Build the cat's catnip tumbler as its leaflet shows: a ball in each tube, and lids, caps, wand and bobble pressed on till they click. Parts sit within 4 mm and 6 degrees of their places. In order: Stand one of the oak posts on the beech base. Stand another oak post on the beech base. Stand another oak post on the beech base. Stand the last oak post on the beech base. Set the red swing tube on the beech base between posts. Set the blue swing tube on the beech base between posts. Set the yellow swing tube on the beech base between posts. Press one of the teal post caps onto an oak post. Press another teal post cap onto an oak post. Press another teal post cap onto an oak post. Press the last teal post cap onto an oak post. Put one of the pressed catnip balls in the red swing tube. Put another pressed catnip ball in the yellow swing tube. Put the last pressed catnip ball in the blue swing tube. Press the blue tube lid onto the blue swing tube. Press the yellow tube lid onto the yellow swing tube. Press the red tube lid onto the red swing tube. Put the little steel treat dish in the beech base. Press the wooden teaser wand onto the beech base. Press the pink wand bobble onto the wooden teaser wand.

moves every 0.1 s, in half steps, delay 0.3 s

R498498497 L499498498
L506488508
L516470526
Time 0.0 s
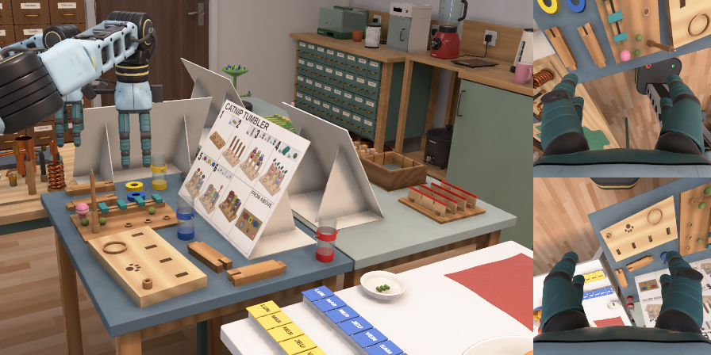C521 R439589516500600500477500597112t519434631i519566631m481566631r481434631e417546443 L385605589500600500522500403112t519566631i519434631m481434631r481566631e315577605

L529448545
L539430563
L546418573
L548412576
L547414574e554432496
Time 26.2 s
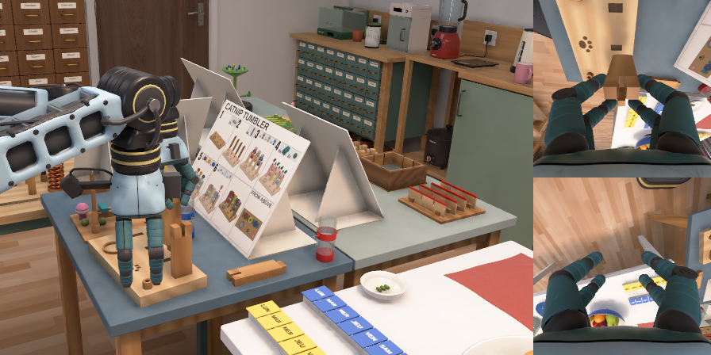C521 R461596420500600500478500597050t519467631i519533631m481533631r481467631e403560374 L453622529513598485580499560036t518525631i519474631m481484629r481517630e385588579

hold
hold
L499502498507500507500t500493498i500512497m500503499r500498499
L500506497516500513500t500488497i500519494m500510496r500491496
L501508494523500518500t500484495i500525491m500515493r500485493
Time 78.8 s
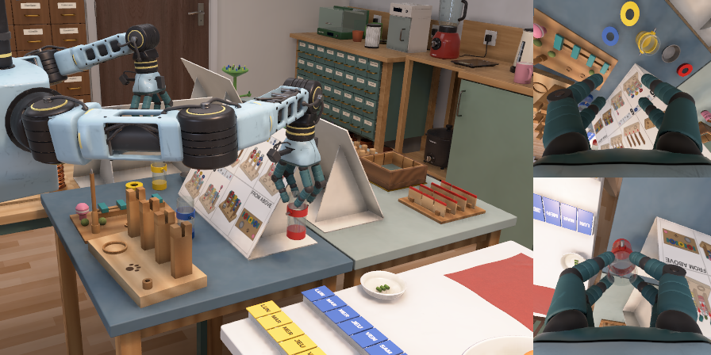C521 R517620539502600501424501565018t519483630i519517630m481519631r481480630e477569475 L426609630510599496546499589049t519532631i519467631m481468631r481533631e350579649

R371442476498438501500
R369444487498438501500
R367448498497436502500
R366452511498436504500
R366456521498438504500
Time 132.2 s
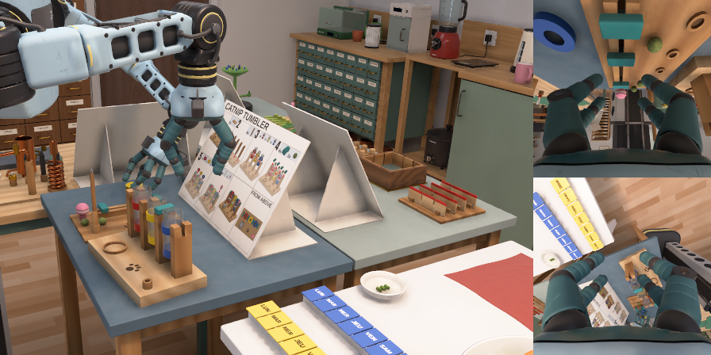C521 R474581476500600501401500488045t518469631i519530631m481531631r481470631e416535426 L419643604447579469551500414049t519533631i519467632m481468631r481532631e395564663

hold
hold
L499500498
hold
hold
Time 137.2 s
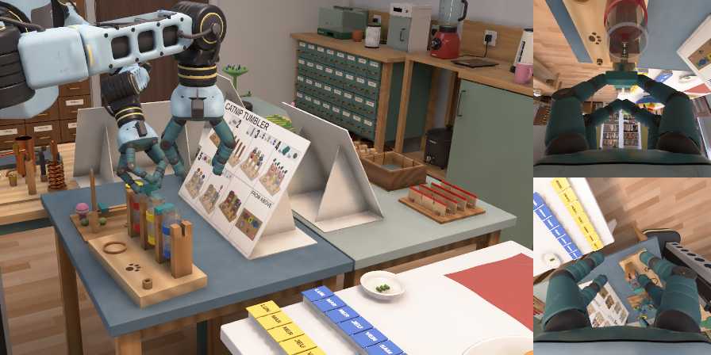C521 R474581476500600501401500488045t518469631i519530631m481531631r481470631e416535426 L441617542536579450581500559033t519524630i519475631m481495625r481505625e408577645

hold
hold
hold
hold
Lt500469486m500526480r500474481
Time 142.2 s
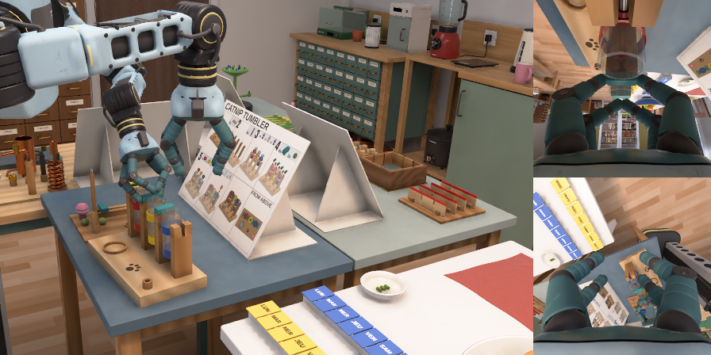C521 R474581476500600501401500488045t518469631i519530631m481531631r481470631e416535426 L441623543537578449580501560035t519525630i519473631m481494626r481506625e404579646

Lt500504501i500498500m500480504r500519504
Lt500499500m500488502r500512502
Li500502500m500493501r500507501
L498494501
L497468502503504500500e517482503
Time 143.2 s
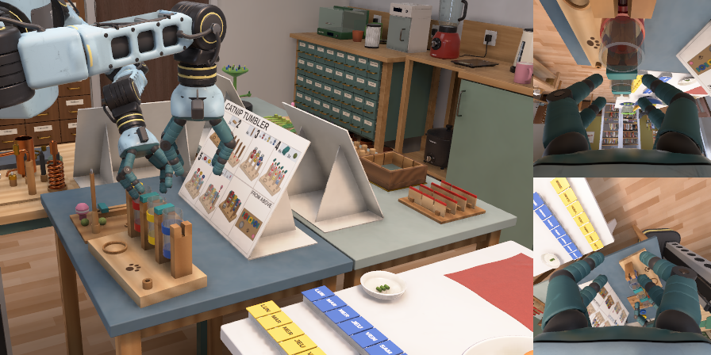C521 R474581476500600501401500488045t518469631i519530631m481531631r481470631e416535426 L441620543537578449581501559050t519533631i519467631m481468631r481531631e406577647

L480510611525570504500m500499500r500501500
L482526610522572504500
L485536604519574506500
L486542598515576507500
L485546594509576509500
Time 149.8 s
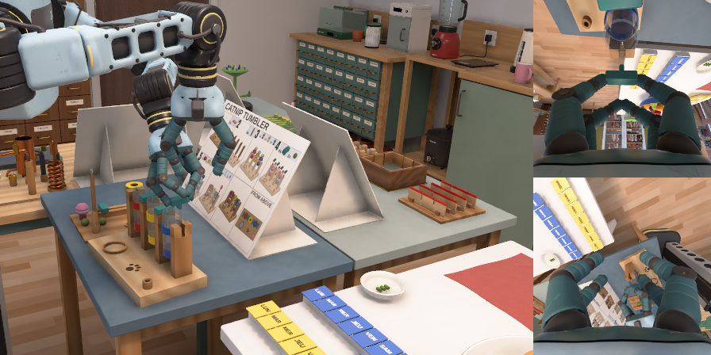C521 R474581476500600501401500488045t518469631i519530631m481531631r481470631e416535426 L462613514531584455582500557033t519523630i519475631m481495625r481505625e430567614

L498502501
hold
hold
hold
hold
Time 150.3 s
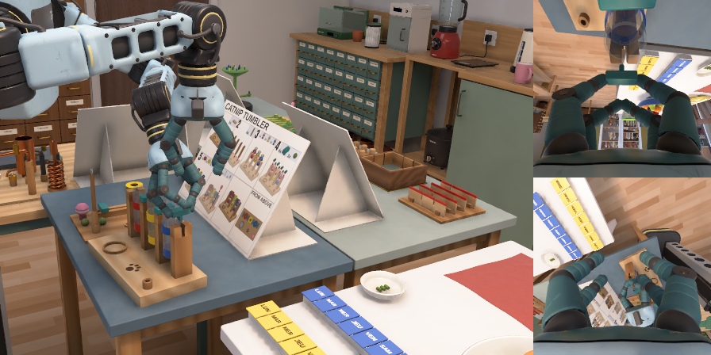C521 R474581476500600501401500488045t518469631i519530631m481531631r481470631e416535426 L462617513533583455581500559033t519523630i519475631m481495625r481505625e429569613

hold
hold
Lt499469486i501549469
L497498502
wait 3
L497506507498498497500
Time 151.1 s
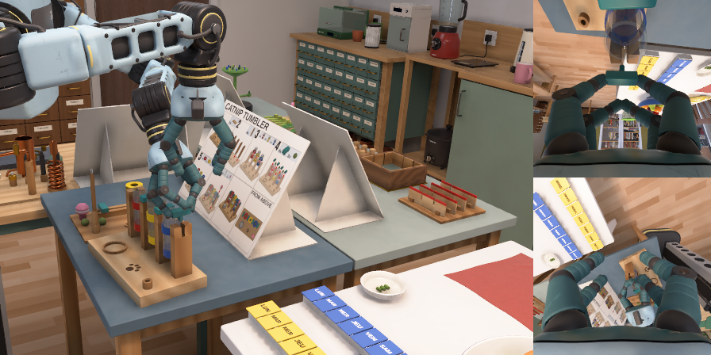C521 R474581476500600501401500488045t518469631i519530631m481531631r481470631e416535426 L462617513533583455581500559033t518523630i519475631m481495625r481505625e429569613

L500512510495496496500
L500518510
L499520506
L498522504
L498520501
L498518501
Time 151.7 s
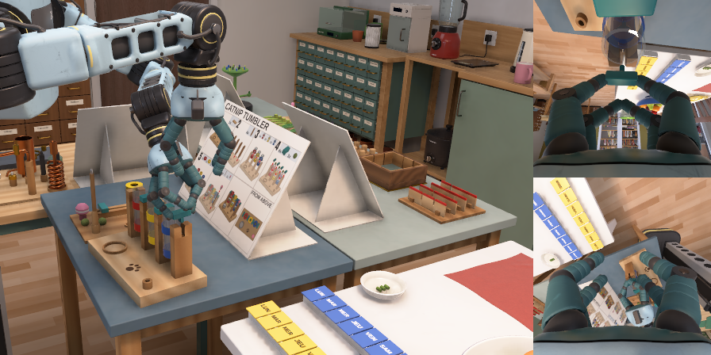C521 R474581476500600501401500488045t518469631i519530631m481531631r481470631e416535426 L462618514534582454580500560033t518523630i519475631m481495625r481505625e428571614

L498516501
L497514502
L497516502
hold
hold
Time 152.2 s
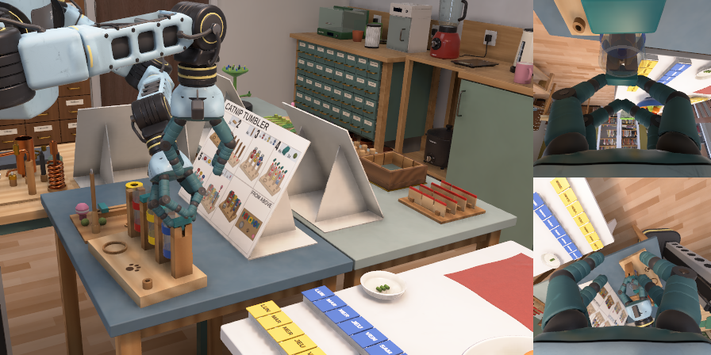C521 R474581476500600501401500488045t518469631i519530631m481531631r481470631e416535426 L463622514535582454580500560033t518523630i519475631m481495625r481505625e427573614

hold
hold
hold
hold
hold
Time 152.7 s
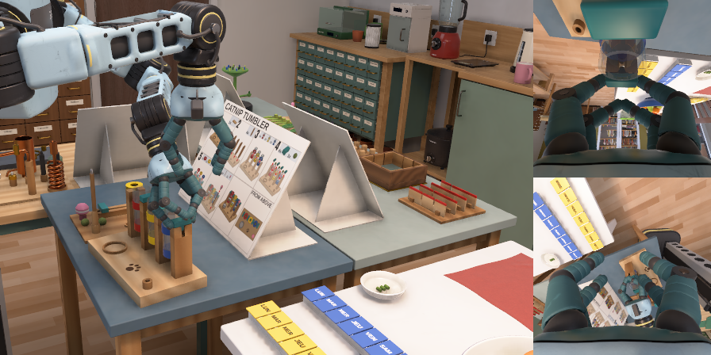C521 R474581476500600501401500488045t518469631i519530631m481531631r481470631e416535426 L462623514535581454580500560033t518523630i519475631m481495625r481505625e427573614

L498504501
L498498501
L498494501
L498488501i500549468
hold
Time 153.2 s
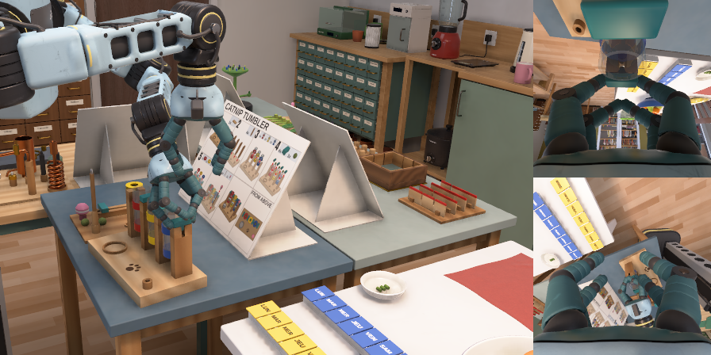C521 R474581476500600501401500488045t518469631i519530631m481531631r481470631e416535426 L462623514535582454580500560033t518523630i519475631m481495625r481505625e427573614

hold
hold
hold
hold
hold
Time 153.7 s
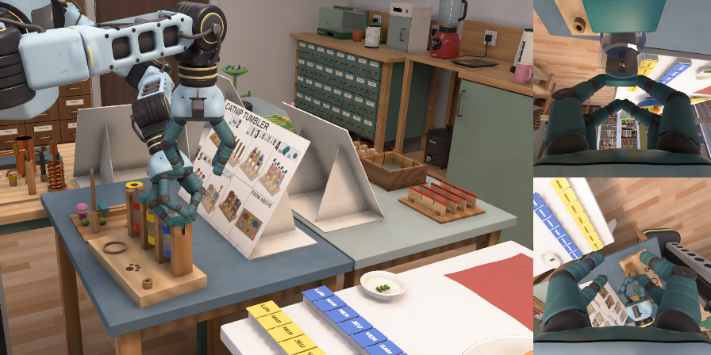C521 R474581476500600501401500488045t518469631i519530631m481531631r481470631e416535426 L463622514535582454580501560033t518523630i519475631m481495625r481505625e427573614

hold
L497504502
L497508502t500476491i499540479m500522486r500479486
Lt500492498i500515496m500508496r500492496
Lt500501500i500499500m500499500r500501500
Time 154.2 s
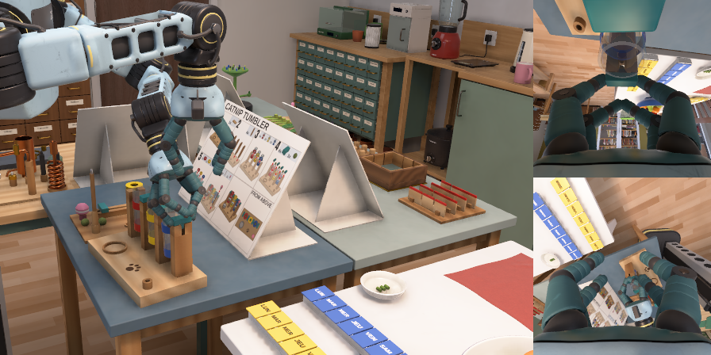C521 R474581476500600501401500488045t518469631i519530631m481531631r481470631e416535426 L463622514535582454580500560033t518523630i519475631m481495625r481505625e427573614

Lt500503500i500497500m500497500r500503500
Lt500504500i500495500m500495500r500505500
L498500501t500510501i500491500m500481504r500519504
Lt500510501m500479505r500521505
Lt500504501i500498500m500481504r500519504
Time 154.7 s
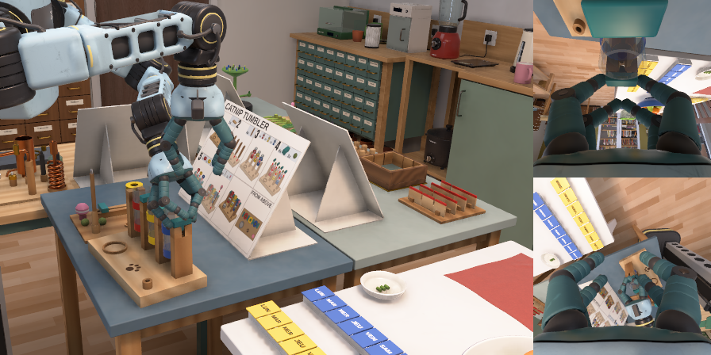C521 R474581476500600501401500488045t518469631i519530631m481531631r481470631e416535426 L462623514535582454580500560038t518526630i519472631m481493626r481507626e426573614

Lt500499500m500488502r500512502
Lr500507501
L497494502
L498470504500502500500m500498500e511480505
L495440511503508500500
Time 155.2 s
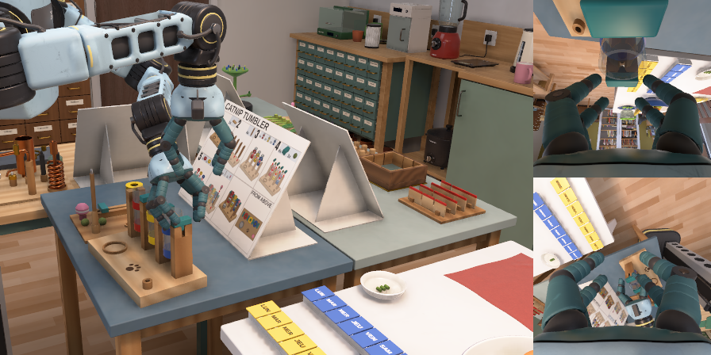C521 R474581476500600501401500488045t518469631i519530631m481531631r481470631e416535426 L463623514535582454580500560052t518534631i519466631m481471631r481528630e426573614

L485422535507518503500r500501500
L472418564511530505500t500499500i500502500m500501500r500499500
L458434593513540505500i500501500m500500501r500501500
L449452612515548507500
L441476622515554507500
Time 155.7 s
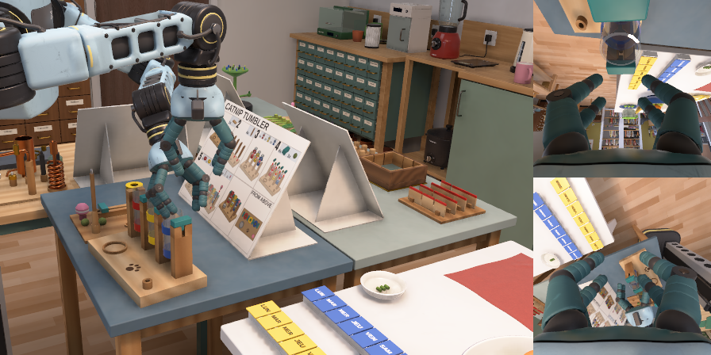C521 R474581476500600501401500488045t518469631i519530631m481531631r481470631e416535426 L462616516533582454582500557050t518533631i519467631m481468631r481532631e428569616

L436490625514560510500
L431504624510564510500m500500499
L426512621508568511500
L421520617504570512500
L417526612499570513500
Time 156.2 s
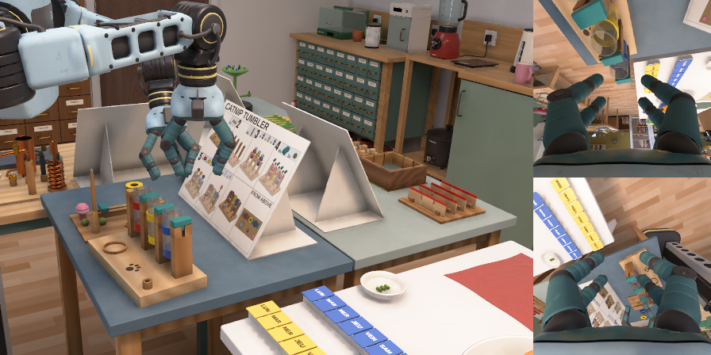C521 R474581476500600501401500488045t518469631i519530631m481531631r481470631e416535426 L453607535517587454595499532048t518532631i519468631m481468632r481532631e425560637

L412534608495572513500r500499500e432490567
L409538603492572513500
L406544600488570514500
L405550594485568513500
L403556588482564515500
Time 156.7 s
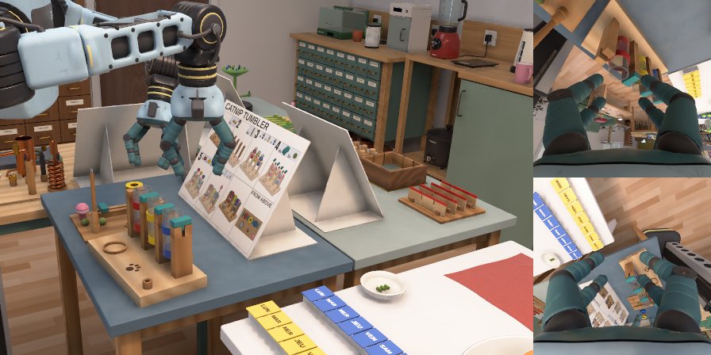C521 R474581476500600501401500488045t518469631i519530631m481531631r481470631e416535426 L435611561486589456598506480048t518532631i519468631m481468631r481533631e411558655

L401562582479560515500
L402572576476556514500
L406580571476552512500
L419586559478544511500
L435586546480536509500
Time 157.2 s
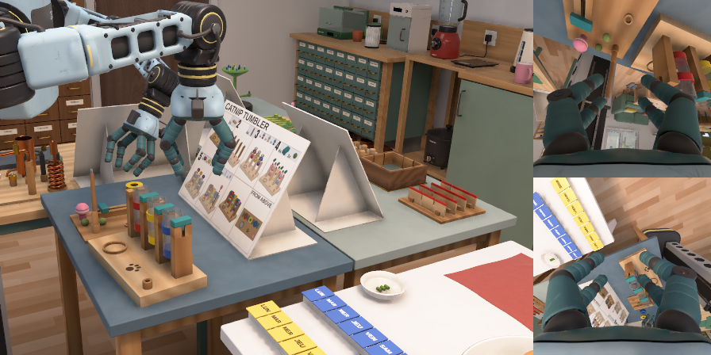C521 R474581476500600501401500488045t518469631i519530631m481531631r481470631e416535426 L416622580458581459577508437048t518532631i519468631m481468631r481532631e397558664

L456576531486526508500
L474560518491518504500
L489536508
L494518502497504500500
hold
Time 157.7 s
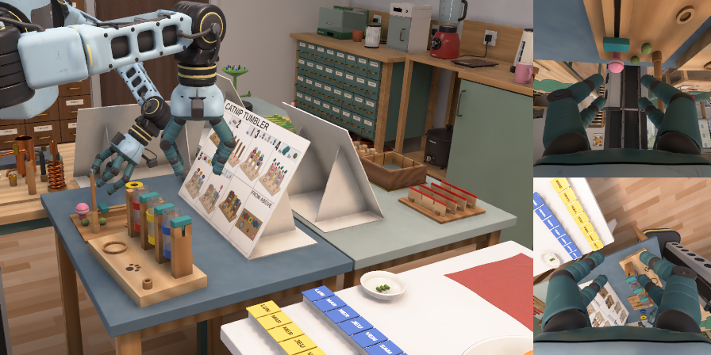C521 R474581476500600501401500488045t518469631i519530631m481531631r481470631e416535426 L400638592440571463554502416048t518532631i519468631m481468631r481532631e391563664

hold
hold
hold
hold
hold
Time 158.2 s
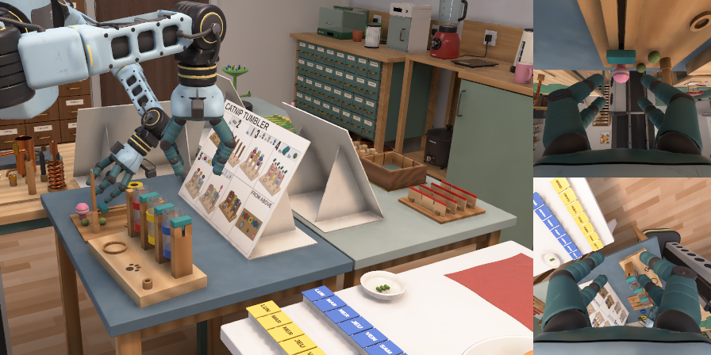C521 R474581476500600501401500488045t518469631i519530631m481531631r481470631e416535426 L399643592438569463551500414048t518532631i519468631m481468631r481532631e391566663

hold
L500500500
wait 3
L496520501
L493540500
L490548500
L492540499t500494500i500506500m500506500r500494500
L494526499t500497500i500505500m500504500r500495500
L497512500502500499500t500486497i500521495m500521495r500479495
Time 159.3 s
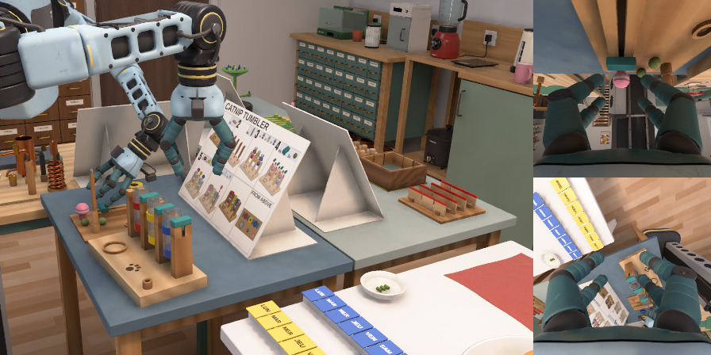C521 R474581476500600501401500488045t518469631i519530631m481531631r481470631e416535426 L398647592438569463551500414048t518532631i519468631m481468631r481532631e391567662

L497504500t500495500i500505500m500504500r500495500
Lt500501500i500499500m500503500r500496500
Lt500495499i500510498m500504500r500495499
Lt501481493i500530488m500525490r500475489
Lt501470487i500545475m500540477r500461476
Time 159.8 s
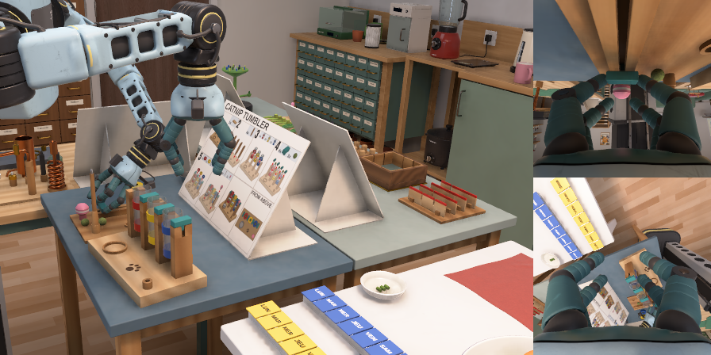C521 R474581476500600501401500488045t518469631i519530631m481531631r481470631e416535426 L398651592438569464551500414036t518526630i519474631m481481629r481519629e392569661

L498496501t500468485i500547471m500537475r500464475
L498478501499502498500t500467485i500548470m500527481r500474482
L500456500499508496500
L508428497502522489500
L520408493502538482500i500549469r500474481e529464504
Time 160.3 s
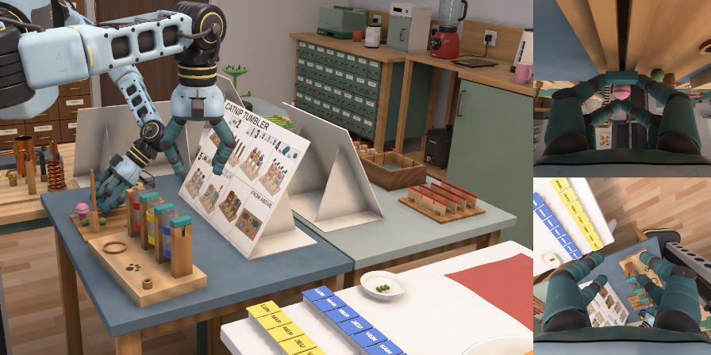C521 R474581476500600501401500488045t518469631i519530631m481531631r481470631e416535426 L398651592438570464551500414033t519524629i519475631m481494625r481504624e392569661

L534402489504554478500
L546406485504564478500
L554416479506568481500
L557426477506572484500
L560434470506574488500
